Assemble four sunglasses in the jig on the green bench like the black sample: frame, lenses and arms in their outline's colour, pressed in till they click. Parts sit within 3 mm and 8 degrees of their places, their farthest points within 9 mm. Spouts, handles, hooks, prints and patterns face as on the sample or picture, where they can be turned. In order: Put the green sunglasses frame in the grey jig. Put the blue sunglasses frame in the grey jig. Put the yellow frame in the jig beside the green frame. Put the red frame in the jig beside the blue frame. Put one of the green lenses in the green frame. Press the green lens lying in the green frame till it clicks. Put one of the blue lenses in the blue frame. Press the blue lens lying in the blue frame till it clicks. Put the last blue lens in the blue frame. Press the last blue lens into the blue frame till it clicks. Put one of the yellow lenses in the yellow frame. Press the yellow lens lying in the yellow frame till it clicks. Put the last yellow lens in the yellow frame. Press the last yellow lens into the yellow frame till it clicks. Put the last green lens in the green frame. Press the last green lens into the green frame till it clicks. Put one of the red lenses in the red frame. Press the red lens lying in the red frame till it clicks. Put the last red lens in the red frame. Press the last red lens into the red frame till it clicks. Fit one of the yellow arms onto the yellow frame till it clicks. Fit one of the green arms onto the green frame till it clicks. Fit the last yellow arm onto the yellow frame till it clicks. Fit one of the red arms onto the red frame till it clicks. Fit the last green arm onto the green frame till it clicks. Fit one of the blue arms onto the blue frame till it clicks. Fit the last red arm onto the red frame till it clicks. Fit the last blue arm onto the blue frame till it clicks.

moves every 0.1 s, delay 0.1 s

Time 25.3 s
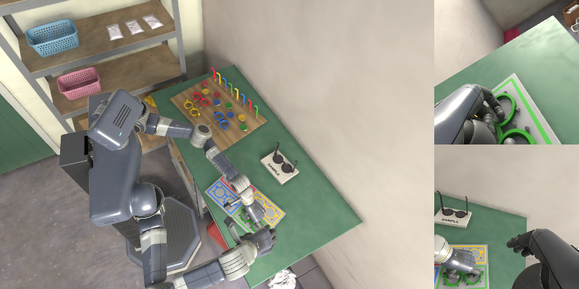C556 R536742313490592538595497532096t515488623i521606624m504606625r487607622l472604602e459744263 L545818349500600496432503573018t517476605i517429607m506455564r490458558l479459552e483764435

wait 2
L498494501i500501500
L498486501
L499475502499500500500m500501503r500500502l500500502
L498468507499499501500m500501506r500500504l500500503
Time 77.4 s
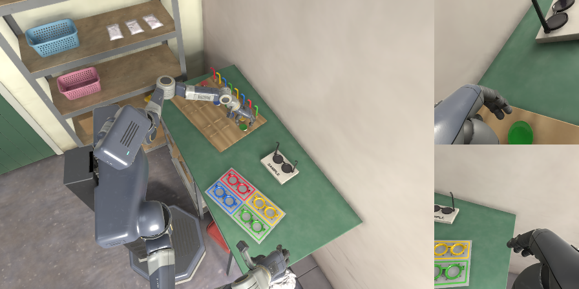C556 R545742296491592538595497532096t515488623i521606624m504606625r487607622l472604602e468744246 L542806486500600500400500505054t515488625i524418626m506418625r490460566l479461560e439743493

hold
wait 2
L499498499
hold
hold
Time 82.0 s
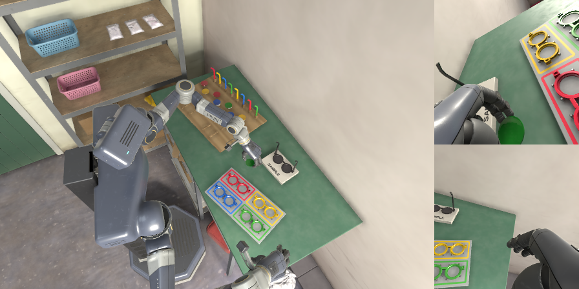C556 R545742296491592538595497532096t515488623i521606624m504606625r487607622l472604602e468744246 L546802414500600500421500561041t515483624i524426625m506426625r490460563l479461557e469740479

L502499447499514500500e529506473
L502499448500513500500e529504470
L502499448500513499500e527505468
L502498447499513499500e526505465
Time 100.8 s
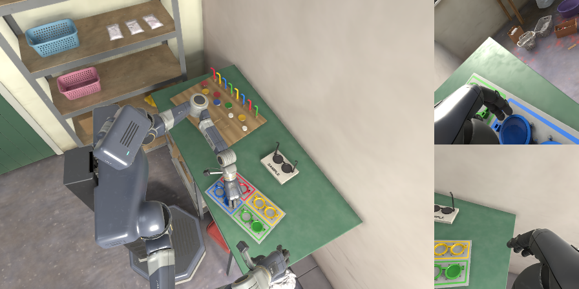C556 R545742296491592538595497532096t515488623i521606624m504606625r487607622l472604602e468744246 L519812374500600500470500595050t515486625i524421626m506421626r490460566l479460559e479747467

L499496501t500498500m500502500r499500500l500501500
Lt500498500r500500499
Lr500500501
Lt500496500i500503501m500504500
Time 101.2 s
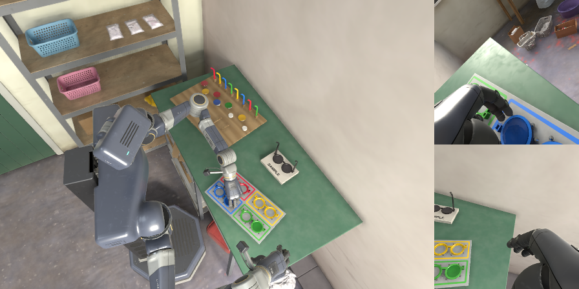C556 R545742296491592538595497532096t515488623i521606624m504606625r487607622l472604602e468744246 L519811374500600500470500595046t515483625i524423625m506422626r490460565l478461559e479746468

Lt500488500i500511501m500512500
Li500512500m500513500
Lt500495500i500506500m500505500
Lt500498499i500502499m500502499r500500499l501499499
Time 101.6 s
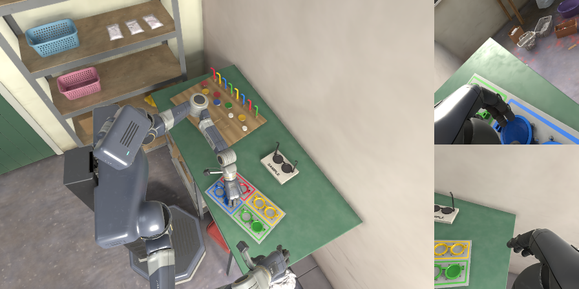C556 R545742296491592538595497532096t515488623i521606624m504606625r487607622l472604602e468744246 L519811374500600500470500595024t515473625i524434626m506434626r490460566l478461559e479747468

Lt500498500i500504500m500503500r500499500l501500500
Lt500498500i500502500m500502500r500500499
Lt500499500i500501500m500501500r500500499l500500499
Lt500498500i500501500m500501500r500500501l500500501
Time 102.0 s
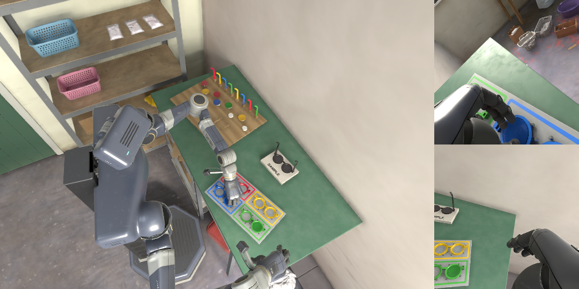C556 R545742296491592538595497532096t515488623i521606624m504606625r487607622l472604602e468744246 L519811374500600500470500595019t515471624i524436625m506436625r490460566l479461559e479747468

Li500502500r500499500l500499500
Lm500502500r500500499l500500499
Lm500501500r500501500l501500500
Lt500499500r500500501l500500501
Lr500500501l500500501
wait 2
L500503500e501500499
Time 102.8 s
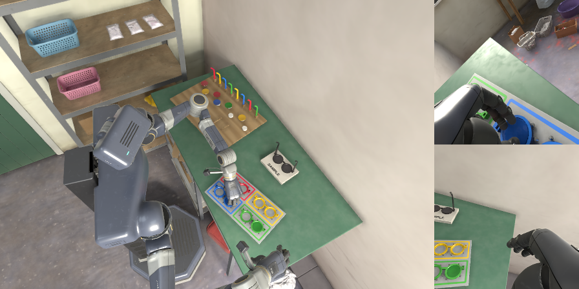C556 R545742296491592538595497532096t515488623i521606624m504606625r487607622l472604602e468744246 L519811374500600500470500595017t515469624i524438625m506437625r490460566l479461560e479747468

L500508499e502502497
L500510499e501504498
L499513500i500499500
L499516501
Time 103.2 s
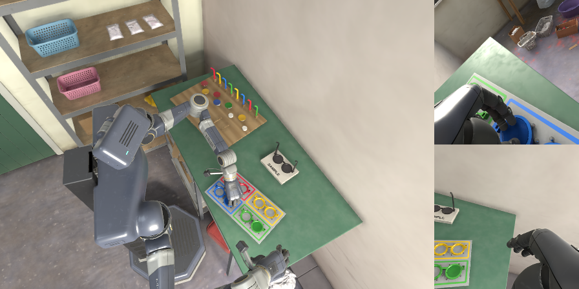C556 R544742296491592538595496532096t515488623i521606624m504606625r487607622l472604602e468744246 L520812373500600500470500595017t515471625i523440625m506439625r490460566l479461560e480747467

L499519502i500497501m500498501
L499519502500501500500t500497500i501496501m500497501
L499519502
Lt499496500i501495501
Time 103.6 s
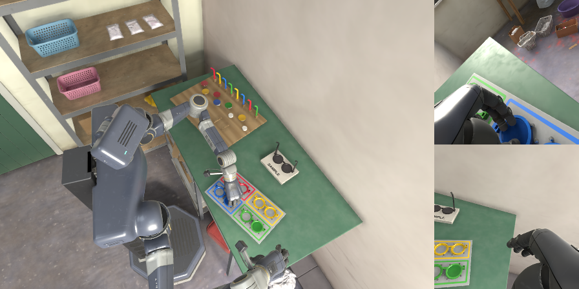C556 R544742296491592538595496532096t515488623i521606624m504606625r487607622l472604602e468744246 L519812373500600500470500596017t515471624i524439625m506438625r490460566l479461560e480747467

Li501495502m500496501
Lt499495500
Lt500496500i500497501m500499501r500500499
Lt500497499i500498500m500501500r500500498l500500499
L499514502l500500498
L499509502r500500498
L499503502
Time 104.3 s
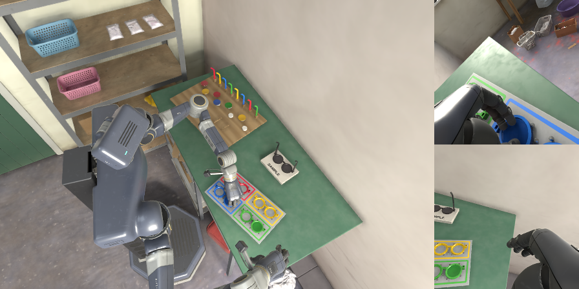C556 R544742296491592538595496532096t515488623i521606624m504606625r487607622l472604602e468744246 L520812373500600501471499596018t516471624i523439624m506438625r490460564l478461558e480747466

L499497501
L498491501t499502501i500495501m500495501
L497484503499499500500t499512501i500487501m500487501r500500502l501500501e499490503
L496480513499495500500t499518501i500483501m500482501l500500502
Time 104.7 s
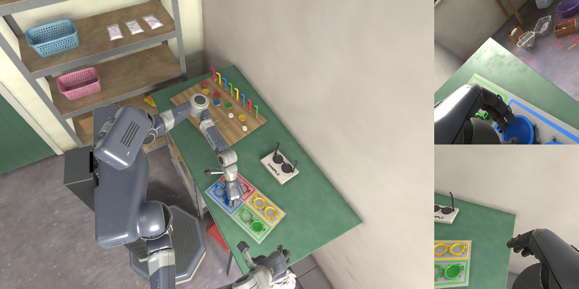C556 R545742296491592538595497532096t515488623i521606624m504606625r487607622l472604602e468744246 L519809374500600500470500595025t515473625i523433625m506433625r490460564l479461558e480745468

L496479526500491499500t500515500i500486500m500486500
L496486539500487499500l500500501e473486529
L495494549500484500500e465489532
L494498553500482501500e460493531
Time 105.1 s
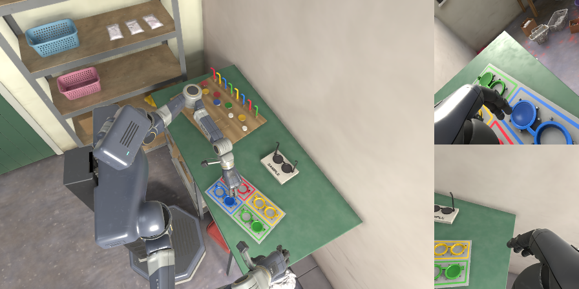C556 R545742296491592538595497532096t515488623i521606624m504606625r487607622l472604602e468744246 L518803390501600500453500588053t515487625i524419625m506419626r490460566l479461560e468739480

L494499554500482500500e458493527
L494500554500482500500e456492524
L494499555500481500500e455493520
L494499555500481500500e455495516
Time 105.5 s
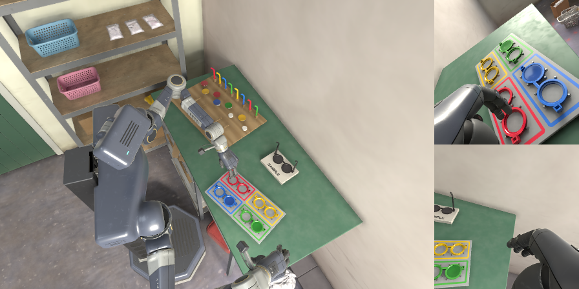C556 R545742296491592538595497532096t515488623i521606624m504606625r487607622l472604602e468744246 L516802411500600500432500573054t515488625i524419625m506419626r490460566l479461560e453736489

L494500554500482500500e455496513
L494500554500482500500e459494508
L494500555500482500500
L495499555501481500500
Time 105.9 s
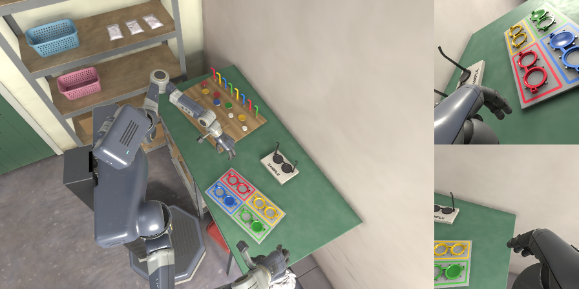C556 R545742296491592538595497532096t515488623i521606624m504606625r487607622l472604602e468744246 L513802438501600499412501548054t515488625i524419625m506419626r490460566l479461560e427734495

L495499554501481501500e468497501
L494499554500482501500e472495499
L494499554500482500500e474495498
L494499554500482500500e479498497
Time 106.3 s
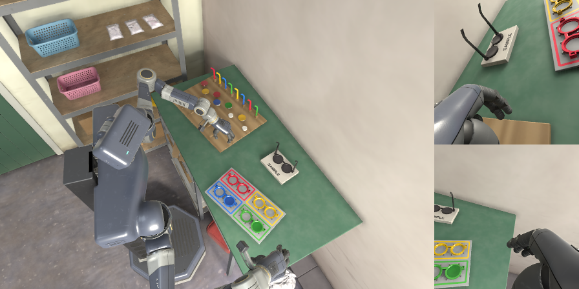C556 R545742296491592538595497532096t515488623i521606624m504606625r487607622l472604602e468744246 L511802462500600499402500521054t515488625i524419625m506419626r490460566l479461560e414732495

L494500555501481500500e483499497
L495499554501481500500e485496498
L495499554500482500500e490498498
L494500554500482500500e492499499
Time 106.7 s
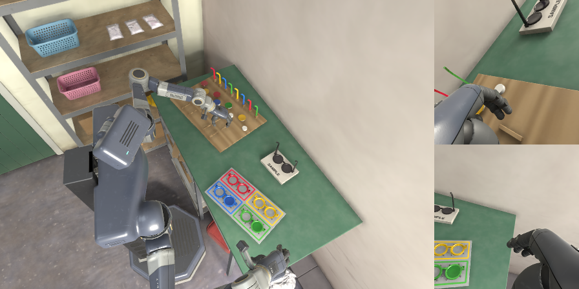C556 R545742296491592538595497532096t515488623i521606624m504606625r487607622l472604602e468744246 L508802487500600499400500492054t515488625i524419625m506419626r490460566l479461560e407731493

L494499554501481500500e495499499
L494499554501481500500e500499500
L494500553500482500500e501499500
L495498554501482499500e505498501
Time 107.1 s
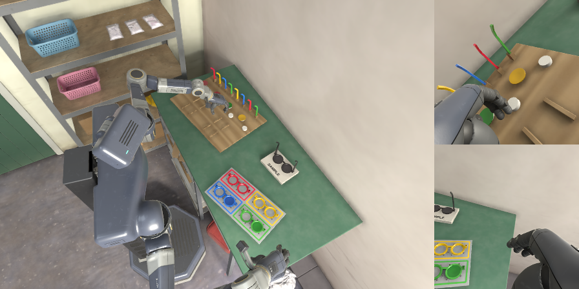C556 R545742296491592538595497532096t515488623i521606624m504606625r487607622l472604602e468744246 L506801511500600499407500464054t515488625i524419625m506419626r490460566l479461560e406731493

L495500552501482500500e509502502
L495502547500483500500e510502502
L496506540500486500500e511505502
L497509524501492500500e509507502
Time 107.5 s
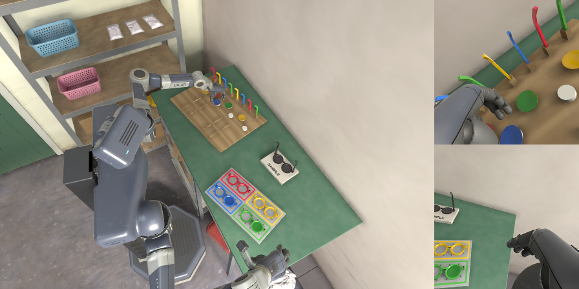C556 R545742296491592538595497532096t515488623i521606624m504606625r487607622l472604602e468744246 L504803532500600499419500442054t515488625i524419625m506419626r490460566l479461560e410733494

L498511508501497500500e505507501
L498508501e501504500
hold
L500499499
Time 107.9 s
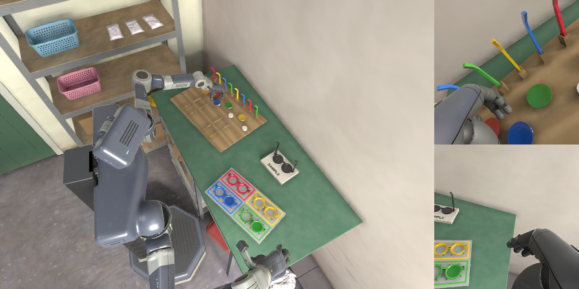C556 R545742296491592538595497532096t515488623i521606624m504606625r487607622l472604602e468744246 L503806535500600500420500440054t515488625i524419625m506419626r490460566l479461560e411734494

hold
hold
hold
L498505499
L498511498
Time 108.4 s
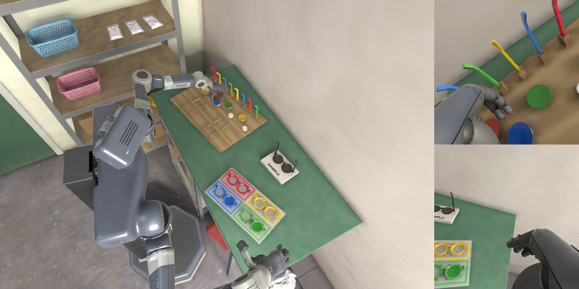C556 R545742296491592538595497532096t515488623i521606624m504606625r487607622l472604602e468744246 L504807534500600500420500440054t515488625i524419625m506419626r490460566l479461560e411735494

L498513499
L499512500
L499507500
hold
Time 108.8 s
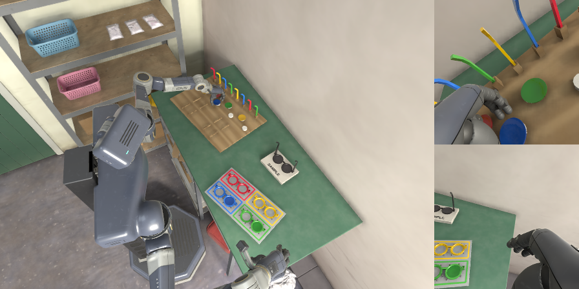C556 R545742296491592538595497532096t515488623i521606624m504606625r487607622l472604602e468744246 L503812534500600500420500440054t515488625i524419625m506419626r490460566l479461560e411738494

L499499499
Lt500495500i500504500m500505500
Lt500494500i500505500
Li500505500m500505500
Lt500496500i500505500m500504500
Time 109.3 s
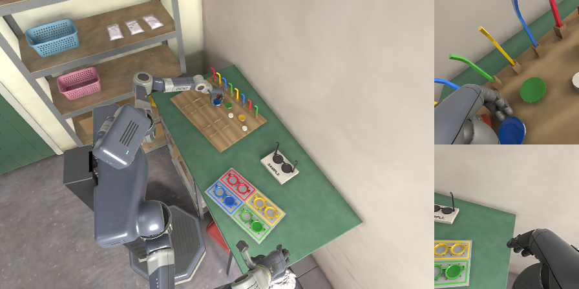C556 R545742296491592538595497532096t515488623i521606624m504606625r487607622l472604602e468744246 L503812534500600500420500440044t515483625i524423625m506424626r490460566l479461560e411738494

Lt500498500i500501500m500502500
Lr500500499l500500499
Lt500497500i500501500m500501500l500500498
Lr500500498
Lm500502499
Lt500497499
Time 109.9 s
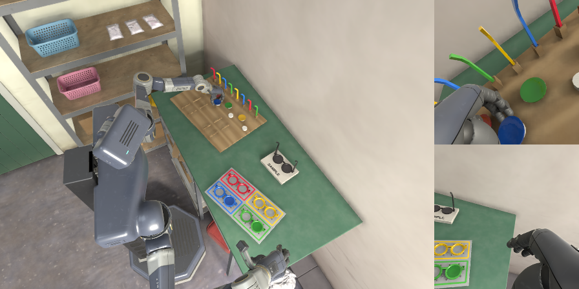C556 R545742296491592538595497532096t515488623i521606624m504606625r487607622l472604602e468744246 L503812534500600500420500440042t515482625i524425626m506425626r490460564l478461558e411738494

hold
hold
hold
L499493500
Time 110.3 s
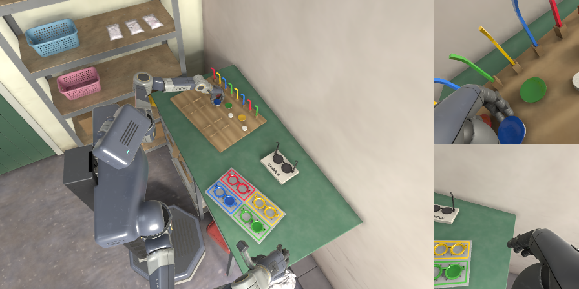C556 R545742296491592538595497532096t515488623i521606624m504606625r487607622l472604602e468744246 L503812534500600500420500440042t515482624i524425626m506425625r490460564l478461558e411738494

L499487498
Re500500500 L499480491500502500500e497486500
L500477481500504500500e495481499
L500483468500506500500
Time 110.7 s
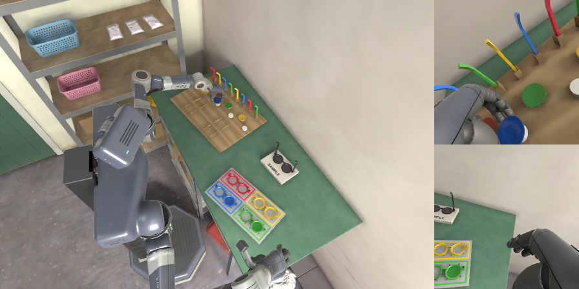C556 R545742297491592538595497532096t515488623i521606624m504606625r487607622l472604602e468744246 L504804530500600500418500442042t515482624i524425626m506425625r490460564l478461558e409732494

L500491458500508500500
L500495452500510500500e492493498
L500498449500511500500e493491498
L500500449500510500500e497495499
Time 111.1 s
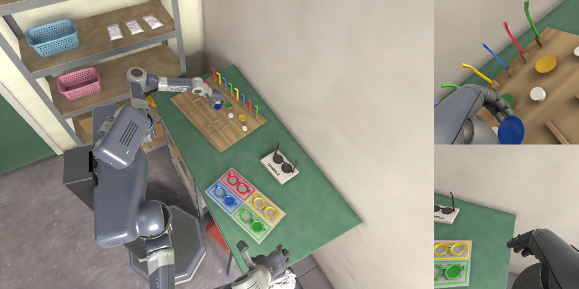C556 R545742296491592538595497532096t515488623i521606624m504606625r487607622l472604602e468744246 L504802510500600501411500454042t515482624i524425626m506425625r490460564l478461558e405728493

L499500448499510500500e498498499
L500499448499511500500e501498500
L500500448499511500500e505499501
L501500448500511500500e509501502
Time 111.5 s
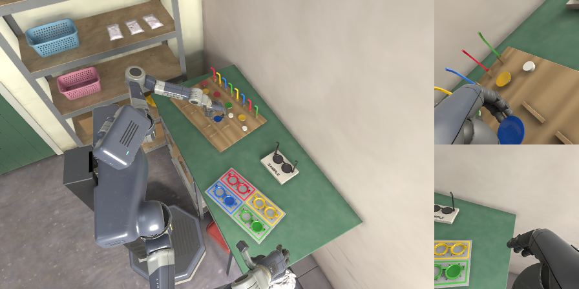C556 R545742296491592538595497532096t515488623i521606624m504606625r487607622l472604602e468744246 L504802487500600500405500469042t515482624i524425626m506425625r490460564l478461558e405727493

L500500448500510500500e510503503
L500499449499510500500e513504503
L500499448499511500500e518505503
L500500448500511500500
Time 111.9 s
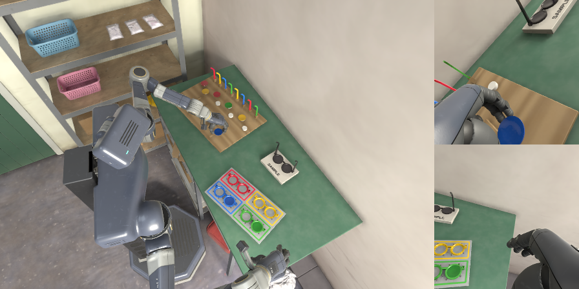C556 R545742296491592538595497532096t515488623i521606624m504606625r487607622l472604602e468744246 L505802463500600500401500485042t515482624i524425626m506425625r490460564l478461558e411729494

L500500449500510500500
L500500449499510500500e530509502
L500499448499511500500
L500499448500511500500
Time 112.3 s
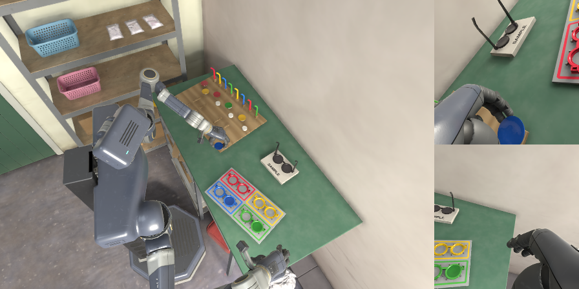C556 R545742296491592538595497532096t515488623i521606624m504606625r487607622l472604602e468744246 L506802440500600500400500502042t515482624i524425626m506425625r490460564l478461558e424734495

L500500449500510500500e543511496
L500500449500510500500e547510492
L500499448500511500500e549511488
L500499448500511500500e551511482
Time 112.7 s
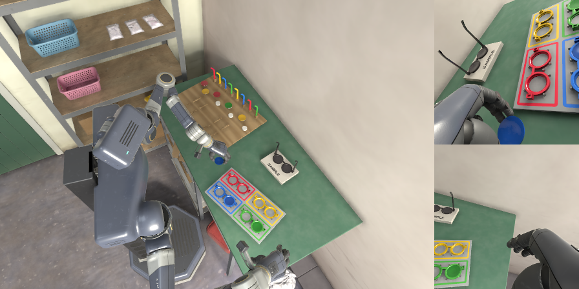C556 R545742296491592538595497532096t515488623i521606624m504606625r487607622l472604602e468744246 L506802417500600500402500518042t515482624i524425626m506425625r490460564l478461558e445739492

L500500449500510500500e550510479
L500500451499510500500e546508475
L499502453499510499500e541510473
L499506459500508499500e536510473
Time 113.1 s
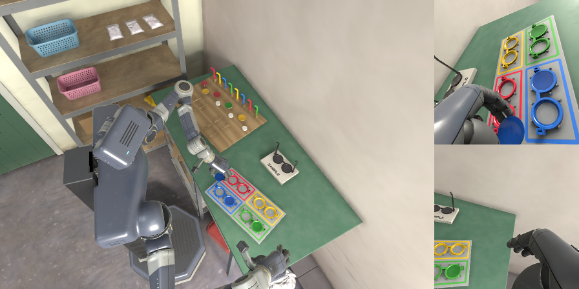C556 R545742296491592538595497532096t515488623i521606624m504606625r487607622l472604602e468744246 L507802395500600500406500533042t515482624i524425626m506425625r490460564l478461558e466743481

L499510468500507500500
L499512482
L499512495
L499507501
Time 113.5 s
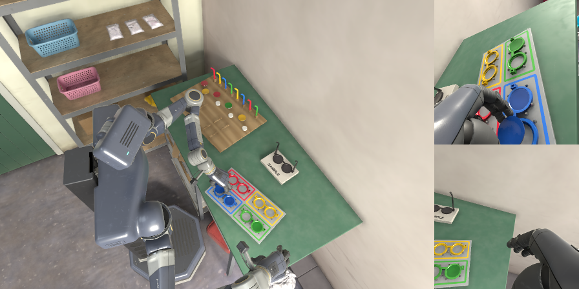C556 R545742296491592538595497532096t515488623i521606624m504606625r487607622l472604602e468744246 L507807385500600500408500539042t515482624i524425626m506425625r490460564l478461558e473747474

hold
hold
hold
hold
